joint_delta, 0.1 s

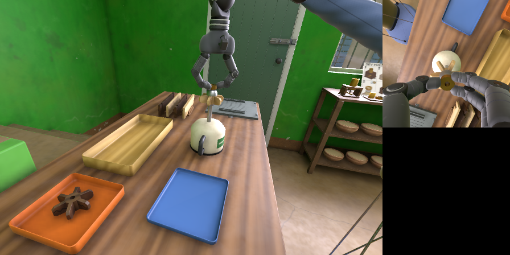R joints 123 26 -105 100 -85 29 136, 744 -82 240, 0 1 -100, 90 43 0, 18, tips 0 -21 159, 15 19 160, -15 20 160. Torso joints 522. Camera 586 527 394, 32 -84 -45, -93 -38 5

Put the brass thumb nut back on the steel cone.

R499501501500499499664485t500506497i500493497m500492497
